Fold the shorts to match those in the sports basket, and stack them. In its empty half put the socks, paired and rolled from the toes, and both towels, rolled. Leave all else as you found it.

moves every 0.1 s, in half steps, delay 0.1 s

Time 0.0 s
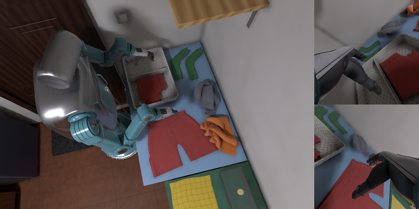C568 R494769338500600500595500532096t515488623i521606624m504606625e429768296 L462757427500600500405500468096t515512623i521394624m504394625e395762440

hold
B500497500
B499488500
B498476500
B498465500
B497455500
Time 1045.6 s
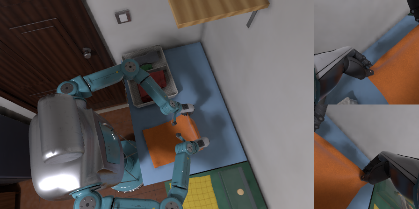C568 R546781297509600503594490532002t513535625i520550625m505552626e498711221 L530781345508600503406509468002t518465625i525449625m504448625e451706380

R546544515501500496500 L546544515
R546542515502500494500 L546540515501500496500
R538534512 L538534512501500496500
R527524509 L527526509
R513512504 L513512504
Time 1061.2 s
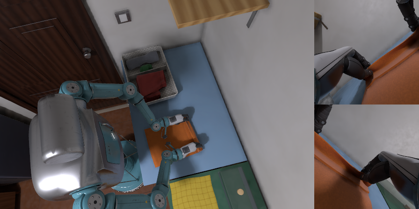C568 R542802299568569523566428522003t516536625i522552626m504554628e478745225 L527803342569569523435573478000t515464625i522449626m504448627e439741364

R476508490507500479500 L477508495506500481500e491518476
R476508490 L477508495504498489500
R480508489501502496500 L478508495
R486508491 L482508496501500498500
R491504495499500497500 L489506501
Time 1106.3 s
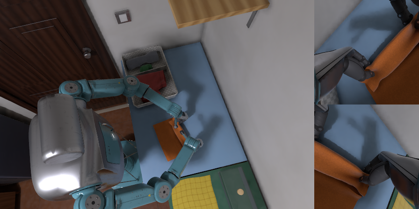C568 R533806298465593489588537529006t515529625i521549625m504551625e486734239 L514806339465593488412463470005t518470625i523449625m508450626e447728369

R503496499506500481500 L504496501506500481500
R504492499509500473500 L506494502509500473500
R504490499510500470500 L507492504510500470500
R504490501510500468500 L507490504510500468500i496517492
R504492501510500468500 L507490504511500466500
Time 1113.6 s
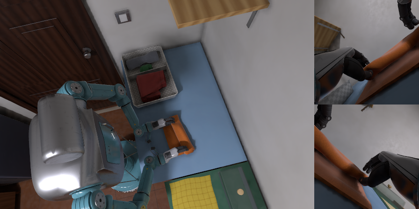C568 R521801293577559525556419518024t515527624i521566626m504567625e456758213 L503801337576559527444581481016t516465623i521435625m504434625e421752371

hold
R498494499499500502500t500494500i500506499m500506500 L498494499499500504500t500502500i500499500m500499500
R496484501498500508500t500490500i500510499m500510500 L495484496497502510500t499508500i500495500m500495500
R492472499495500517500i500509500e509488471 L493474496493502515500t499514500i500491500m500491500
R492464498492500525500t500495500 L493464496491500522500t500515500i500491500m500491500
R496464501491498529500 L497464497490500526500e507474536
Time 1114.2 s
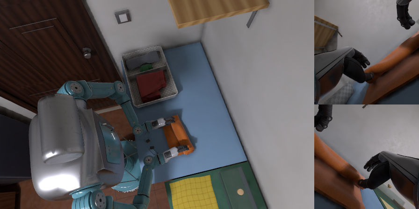C568 R519796293570568523565427521043t515518624i521576625m504576625e458756208 L502796336569568523436573478036t515478624i521426625m504426625e420750376

R501470503491498529500 L503470499490502530500t500505500
R509476505490500530500 L508478501490500530500
R513480506490500530500 L513480504490500530500
R517482507490500530500 L516482503490500530500
R518486508490500530500 L517486506490500532500
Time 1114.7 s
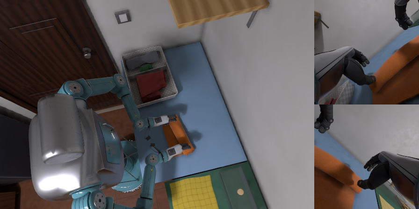C568 R520791293551584517580446527044t515517624i521576626m504577625e462753206 L503791336551585517420553473044t515483624i521424625m504424625e423744382

R518490508490500532500 L519490506490500532500e525470512
R518494508490500532500 L519494506490500530500e529470509
R518498508490500532500 L519496506490500530500
R521498507490500532500 L519498506490500532500
R520498509490500530500e540474527 L519498506490500532500
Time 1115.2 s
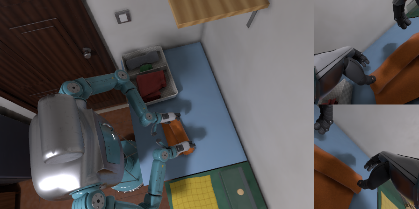C568 R524790295525597508592474531044t515517624i521576626m504577625e471749211 L507790337525597508408526469044t515483624i521424625m504424625e429737385

R522500509490500530500 L521500507490500530500
R525500508490500530500 L523500507488500530500
R527500509490500532500 L523500507488500532500
R527502509490500532500 L525500508490500532500
R526502510490500530500 L527502507490500530500
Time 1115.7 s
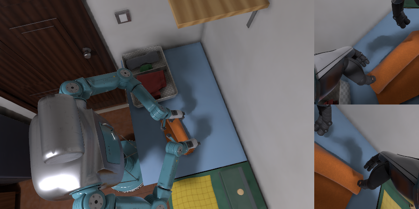C568 R529790297496600498595504532044t515517624i521576626m504577625e480742220 L511790339496600498405496468044t515483624i521424625m504424625e436732383

R524502510491500527500 L523504507491500527500
R518502508495500522500 L519502506493500521500e525480481
R511500504498500514500 L511500504496500513500
hold
R502500501
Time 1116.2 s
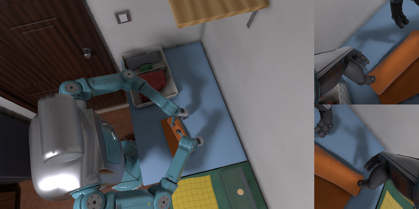C568 R533790299477597493592524531044t515517624i521576626m504577625e485737230 L515790340477597492408476469044t515483624i521424625m504424625e443727378

hold
hold
R496506499497500503500t500497500i500503500m500502500 L497508501499500504500t500503500i500497500m500497500
R492512499495500509500m500503500 L494514500497500510500
R489522501496500513500 L490522499496500513500
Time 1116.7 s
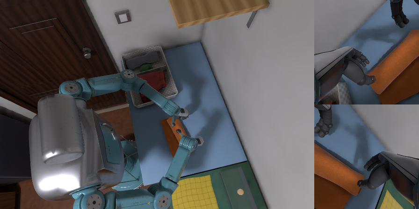C568 R533791299475597492591526531046t515516624i521577626m504578625e485736231 L515791340475597491408474469046t515484624i521423625m504422625e444727377

R491528501495500515500 L488528498495500517500
R494532500496500513500 L492532499495500515500
R498532499495500509500 L497532501497500510500
R498532499 L500534500
R500532500499500502500 L500532500
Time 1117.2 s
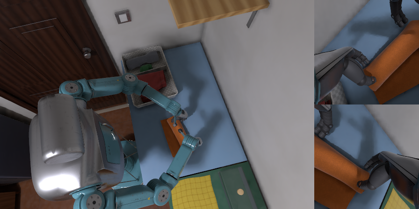C568 R531799298465593487588537530049t515515624i521579626m504580625e485737237 L513800340464593488412462471050t515486624i521421625m504421625e445729372

R500528500 L500528500
R500520500 L500520500
R500510500 L500512500
hold
L500500500
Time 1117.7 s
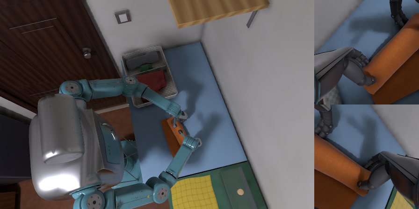C568 R531804299465593488588537530049t515515624i521579626m504580625e484738239 L513804340465593488412463471050t515486624i521421625m504421625e445731370

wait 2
R500502500
L500502500
R498502499
R498504499 L498502499
hold
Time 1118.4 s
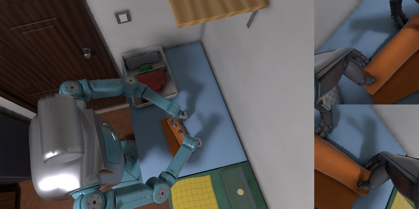C568 R530804298465593488588537530049t515515624i521579626m504580625e484738239 L513804340465593488412463471050t515486624i521421625m504421625e445731370

hold
hold
Rt500506500i500495500m500495500 Lt500494500i500505500m500505500
R498500499 L498502499
R496500499i500495500m500495500 L496502499m500505500
R494500498t500504500i500494500m500495500 L494502498t500496500i500504500m500505500
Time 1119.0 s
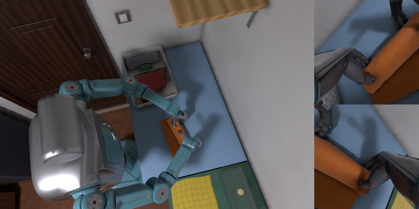C568 R530804298465593488588537530041t515519624i521575626m504575625e483738239 L512805339465593488412463471041t515481624i521425625m504425625e444731370

R494502498t500504500i500494500m500495500 Li500504500m500505500
R496504499i500494500m500495500 L496502499t500497500i500504500m500505500
R496504499t500504500i500494500m500495500 L496502499t500496500i500504500m500505500
R494504498t500504500i500494500m500495500 L494502498i500504500m500505500
Rt500505500i500494500m500495500 Lt500496500i500504500m500505500
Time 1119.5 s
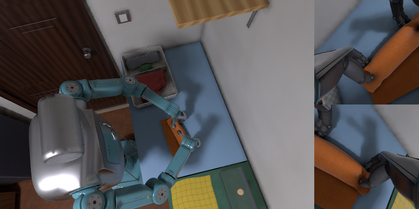C568 R529805298465593488588537530030t515522625i521567626m504569625e483739238 L511805339465593488412463471032t515478624i521430625m504432625e444732371

R497502497t500505500i500494500m500495500 L496502499t500496500i500505500m500505500
R497502497t500506500i500493500m500495500 L496502499t500496500i500505500m500505500
R494502498t500507500i500493500m500495500 L494502498t500495500i500505500m500505500
R494502498t500505499i500492499m500494499 Lt500495500i500505500m500505500
Rt500503499i500491499m500494500 L496502499t500495500i500506500m500505500
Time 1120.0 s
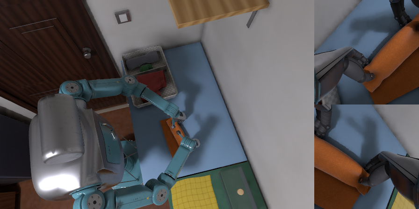C568 R528805298465593488588537530021t516525625i521560627m504563626e483739237 L510805339465593488412463471022t515474625i521436626m504439625e443732372

R497504497i500491499m500494500 L496502499t500494500i500506500m500505500
R496502499i500492499m500494500 L496502501t500493500i500506500m500506500
R496502499i500492498m500494500 L494502500t500492499i500507499m500506499
R496502499m500494500 Lt500497499i499508499m500507499
R496502499i500496499m500494499 L496504499i499508499m500507499
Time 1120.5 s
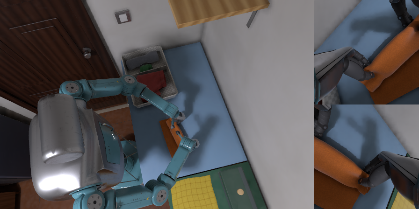C568 R527805297465593488588537530016t515522625i522552626m504555626e482740236 L509805338465593488412463471014t516472626i522442626m504444626e443732372

Rm500493499 Li499502499m500507499
R498502499t500511498i499494498m500497498 Lm500507499
Rt501522495i498487495m500494497 Lt500487498i500506498m500503498
Rt502531491i497481492m501492495 Lt501478494i499513496m501505496
R500502500t502533490i497480491m501490495 Lt502469489i499519492m501508494
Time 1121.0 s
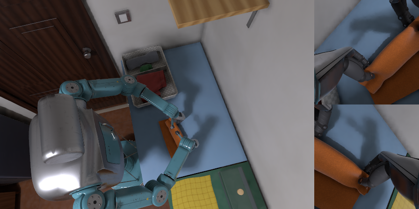C568 R526805297465593488588537530011t516524625i522549625m504551626e482740235 L509805338465593488412463471011t516473625i521446626m504448626e443733372

Rt502533489 Lt503468488i498520491m501510494
R501502498m500490495 L499502502m501510495
R501502498t503533489i497481491
Rm501490495 Li498518492
Rt503534489m502490495
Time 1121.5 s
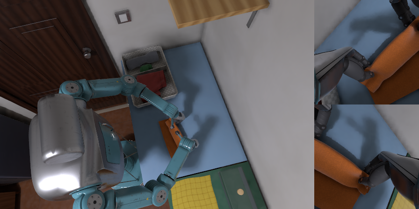C568 R526805297465593488588538530010t515524625i521549625m503550625e482740235 L509805338465593488412463471007t516470625i522448626m505448626e442733372

hold
Lt503470489i499519492m500511495
Rm502489495
R503502499501500496500 L501500503501500498500
R503500499503500490500 L501498503503500490500t502469488i497519491
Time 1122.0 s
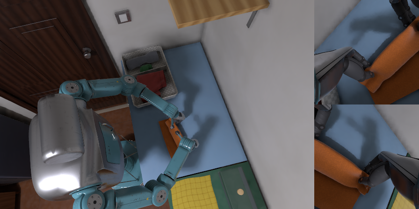C568 R527805297465593488588537530009t515525625i521549625m502549626e482740235 L509805338465593488412463471007t516471625i522449626m504449626e442733373

R504496499506502483500t503535488 L504496501507500483500t502468488m501511494
R506492500509502473500 L508494502510500474500
R508492501510500468500 L509492505510500470500
R508490501511500466500 L509492505510500468500
R508490501513500466500 L507492504511500466500m500511494
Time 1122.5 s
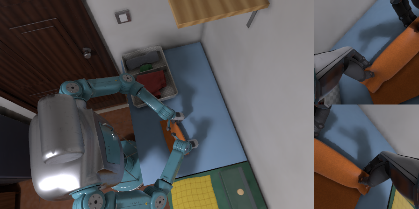C568 R528804298484598494594517531009t515525625i522549625m502549626e480743229 L511803339483598495407482469007t516470625i523449626m505449626e439734376

R508492501513500466500 L507490504511500466500i496519491
R508492501511500466500 L507492504511500466500
R508492501511500466500 L509492505511500466500
R508492501512500464500 L509492505511500466500e482514505
R508492501512500464500 L509492505511500466500m501512494e482512503
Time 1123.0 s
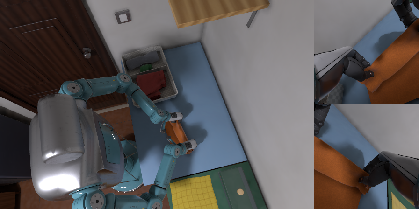C568 R532801299516599505594483531008t515526625i522550625m502549627e473749221 L514801340516599505407517469006t516469625i521447626m504449626e432739380

R508492501511500466500 L507494504511500466500e482516498
R506494500511500466500 L505494504511500466500i498521491e480520496
R505496497511500466500 L504494506511500466500t502469488
R505496497512500464500e473518491 L503496505511498466500i498522490
R505496497512500464500 L501498504511498466500
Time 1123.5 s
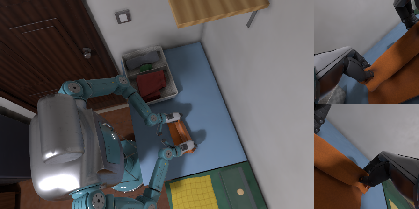C568 R534799299541590514585456528008t516527625i522550626m502549627e468753218 L516799341542590514415544472005t516469625i521448626m501450626e428742379

R503496497511500466500 L501496504511500466500
R503498497511500466500 L503496505513500466500
R503498497512502464500 L501498504513498466500
R503498497512502464500 L501500504511498466500e497516476
R501500496511500466500 L501500504511500466500
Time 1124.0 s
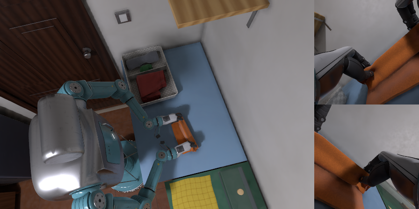C568 R535798299568569523566428521007t516527625i522550626m502549627e460758219 L518797341568570523434572478005t516468625i521447626m501450626e425749373

R499502496510500468500 L496502505510500468500
R494504494509500471500 L491506501509500471500
R487506494507500477500 L485506500507498477500
R485506493503500484500 L484506499505498485500
R490506493 L485506500502498492500
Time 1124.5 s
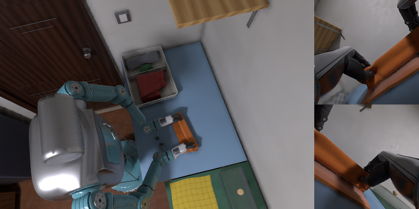C568 R533799299581551528549414516007t516528625i522550626m502549627e458759223 L516798341581552527451586483005t516468625i521447626m501450626e423753367

R496502494501502496500
L499500504503500499500
R501500498
L501500504
hold
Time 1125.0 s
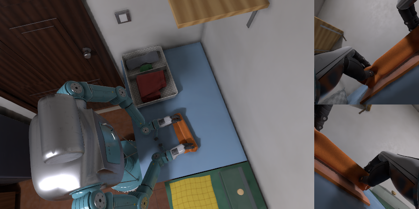C568 R532799299582550528548414516007t516528625i522550626m502549627e457759224 L515798341582550527452586485005t516468625i521447626m501450626e423753366

R497500495 L497502503500498500500
R494500494 L491504503
R486502491500500500500 L485504501
R482502490497500501500 L479506502499498502500
R480504489 L477508499499496504500
R478506489499502504500 L477508499498496506500
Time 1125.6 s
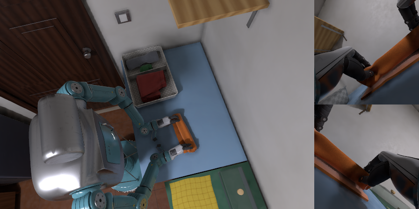C568 R529800297581552528549414517007t516528625i522550626m502549627e455760221 L511799340581551527451586484005t516468625i521447626m501450626e421754367

R478506489498502506500 L479508500498498506500
R480506489498500508500 L479508500498500508500
R481508488498500508500 L479508500498500508500
R483508488498500506500 L482508498498498506500e495498509
R484508491 L483508501501498504500
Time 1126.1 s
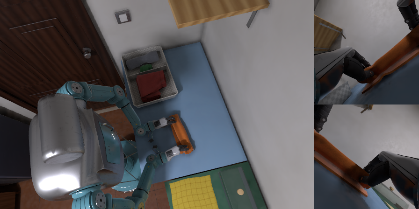C568 R523801296578556527553417518007t516527625i522550626m502549627e453761217 L506801338579556526447583482005t516468625i521447626m501450626e418755369

R488506492497502503500 L489508503501498504500
L492506504
hold
R502502494500500500500
hold
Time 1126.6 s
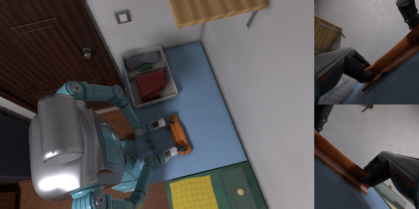C568 R520802295577558526555419519007t516527625i522550626m502549627e451761216 L504802337577558526445582481005t516468625i521447626m501450626e418755369

hold
Rt502530489i497482491m503491494 Lt502472489i498520491m503510494
R503500497t500519494i499497498m502500496 L500500506t501484495i499508496m502501497
R503498497t499505498i499510500m502512499 L500498506t499499498i500492499m502489499
R501496496t499499499i499516500m501514499 L500498506t499505500i500486500m502485500
R501496496t498497500i499517500m502515500 L501498504t499506500i500485499m502485499
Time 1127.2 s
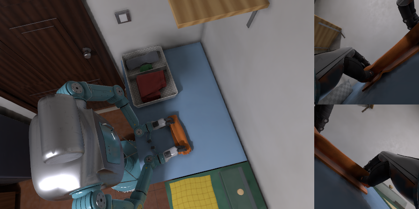C568 R520802295577558526555419519013t517529624i522558626m503557626e451761215 L504802337577558526445581481012t516469624i521441626m503442626e417755370

R501496496t498496500i499511498m502511499 L499496502t499506500i500490498m502489499
R496496499i500504498m501505499 L496496499t499504500m501495499
R492496498t500499500i500498499m499500500e502498494 L492496498t500501500i500501500m500501500
R489496496t500503500i500501500m499501500e502498494 L489498496t500497500i500498501m500499501
R489496496t501508499i500499500m500499500 L489498496t501491499i500502500m500501500
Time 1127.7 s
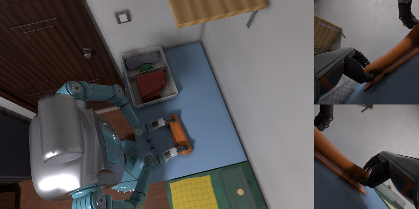C568 R519801294577558526555419519029t515525624i521570624m504569625e451761214 L503801338577558527445581481030t515475624i521429625m504430625e417754371

R488498498t501514497i500495499m500498499 L489498496t501486497i499506499m500502499
R490498497t501515496i500492499m500496499 L489498496t501486496i499508498m500504498
R494498498t501510497i500494499 Lt500492498i500505499m500503499
R498500499t500503499i500498500 Lt500498500i500501500
Rt500499501i500500501m500499500 Lt500502501i500499501m500500501
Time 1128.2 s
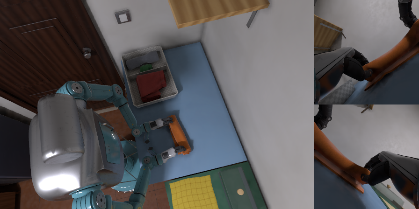C568 R517801293577558526555419519012t516538622i521565624m504566624e450761212 L500801337577558527445581481014t516463622i521434624m504433624e416755371

Rt500497501i500501500 Lt500503501
Rt500497501i500501500 Li500499500
Rt500497501i500501500m500500501 Lt499502501
R496492499499500504500t499496501i500503501m500502501 L499492497498500506500t499504501i500498500m500499500
R492482498497500510500t499488502i500508501m500507501 L493482496496500511500t499511501i500493500m500494500
R490472497494500519500t499482501i500512500m500512500 L491472495492502518500t500517501i500489501m500489501
R490464499492500525500t500483501i500511500m500511500 L492464493490502524500t500517500i500490500m500489500
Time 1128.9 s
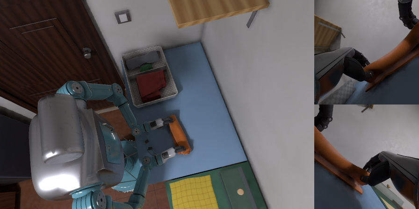C568 R516799293575561525558421519022t515531624i521569625m504568625e450760210 L499799336574562526442579480023t515469624i521431625m504431625e415754373

R494464500491500529500 L497464495491502529500t500511500m500493500
R501470503490500530500 L503470499490500530500
R511474506490500530500 L510476503490500530500e517476524
R517478507490500530500 L516480503490500530500e525474521
R518482508490500532500 L518482504490500530500
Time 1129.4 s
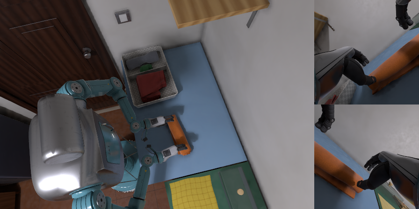C568 R515792293557580519576440525050t515515625i521579625m504579625e452758206 L498792335557580519424560474050t515485624i521421625m504421625e416749381

R518486508490500532500 L520484504490500532500
R520490509490500532500 L519488506490500532500
R520494509490500530500 L519494506490500532500
R520496509490500530500e545480525 L519498506490500530500
R521498507490500532500 L521498507490500530500
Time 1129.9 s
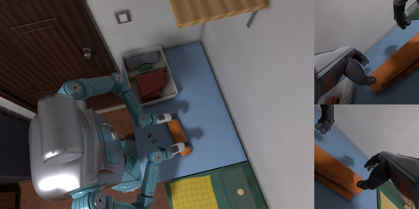C568 R519789295532594511589466530050t515515625i521580625m504579625e462755211 L502789336531594511411533470050t515486624i521421625m504421625e423743383

R523498507490500532500 L521498507490500532500e534472500
R522500509490500532500 L523500507488500532500e534472498
R524500510490500530500 L525500508488500530500
R524500510490500530500 L523502507490500530500
R527500509490500530500 L525500508490500530500
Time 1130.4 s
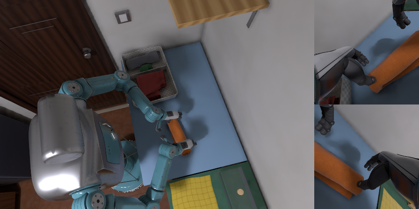C568 R524789296504600501595496532050t515515625i521580625m504579625e472749220 L507789338504600501405504468050t515486624i521421625m504421625e431737383

R527502509490500530500 L527502509490500530500
R523502507491500527500 L523502507491500527500
R517502507493500521500 L517502505493500521500
R511500504496500511500 L510500503494500511500
R504500501 L504500501
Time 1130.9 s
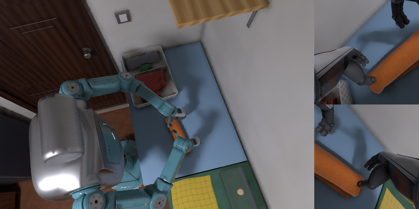C568 R529789298479597493592522531050t515515625i521580625m504579625e480743231 L512789340479597493408478469050t515486624i521421625m504421625e439732378

L502500501500500500500
hold
L500500500
R500502500499502502500 L498502499499500502500
R496508499498502506500 L494508498499500504500
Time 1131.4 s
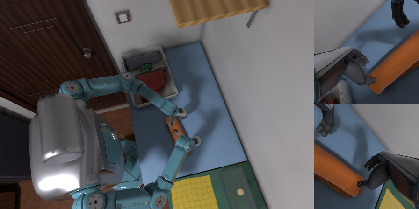C568 R529789298477597492592524531050t515515625i521580625m504579625e480742232 L513790340477597492408476469050t515486624i521421625m504421625e440732377

R492516499498500508500 L492514498498500508500
R488526498498500514500 L490524499496500513500
R488532498497500516500 L488530498495500515500
R494534498496500513500 L492534499496500513500
R498534499497500510500 L496534499497500510500
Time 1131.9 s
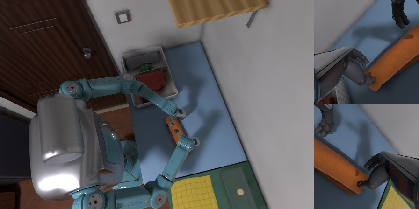C568 R527794298468594490590533530050t515515625i521580625m504579625e480742234 L510794339469594489411467470050t515486624i521421625m504421625e441733375

R500534500 L500536500
R501532498 L500534500
R498528499 L499528502
R500520500 L499518502
R500510500 L500510500
